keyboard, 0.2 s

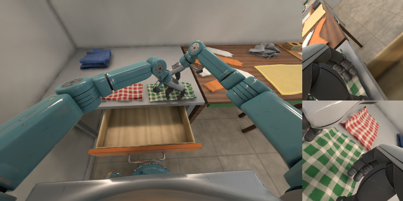R 116 443 447, 0 100 0, -100 0 -5, 42, tips 15 18 124, 21 75 125, 4 75 125. L 123 444 338, 0 100 0, -100 0 -5, 42, tips 15 -19 124, 22 -75 125, 4 -75 125. Base. Head -3 54. Camera 1294, 0 81 58, 100 0 0

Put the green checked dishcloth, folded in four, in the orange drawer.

R> f4 L> f3 x1
